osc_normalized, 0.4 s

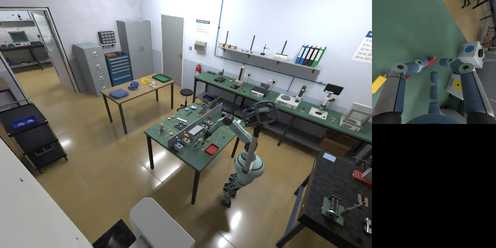R 563 190 52, 29 64 -71, 94 -5 34, 27, tips 0 -22 147, 18 11 147, -18 11 147. Base. Camera -149 1499 1551, 45 -66 -61, -80 -59 5

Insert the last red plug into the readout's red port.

[-0.026, -0.060, 0.017, -0.164, 0.055, 0.000, 0.60, 0.000, 0.000, 0.000, 0.000, 0.000, 0.000, 0.000, 0.000, 0.000, 0.000, 0.000, 0.000]
